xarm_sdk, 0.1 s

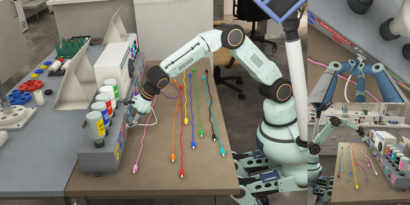R 654 206 62, 54 -1 -84, 11 -99 8, 5, tips 0 -7 145, -11 -6 126, -6 12 149. Base. Camera 403 1345 767, 11 -88 -47, -99 -8 -9
arm.set_servo_cartesian([654.4, 205.8, 61.7, 174.5, -32.5, 9.5])
arm.set_gripper_position(33)
arm.move_thumb(0.0, -6.9, 145.1)
arm.move_index(-10.5, -5.9, 126.3)
arm.move_middle(-6.2, 11.8, 148.9)
base.move(0.0, 0.0, 0.0)

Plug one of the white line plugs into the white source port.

arm.set_servo_cartesian([655.1, 205.9, 61.1, 174.4, -32.5, 9.6])
arm.set_gripper_position(115)
arm.move_thumb(0.0, -20.9, 142.1)
arm.move_index(-10.1, -6.3, 127.2)
arm.move_middle(-17.2, 18.8, 148.9)
